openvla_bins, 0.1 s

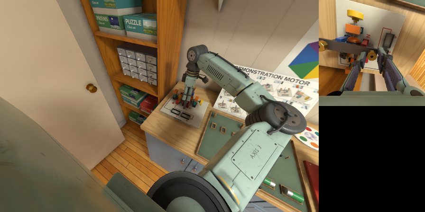R 170 -63 654, 0 70 72, -34 67 -66, 30. Base. Camera 562, 0 -69 -72

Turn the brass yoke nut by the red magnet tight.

128 128 128 129 99 98 65 128 128 128
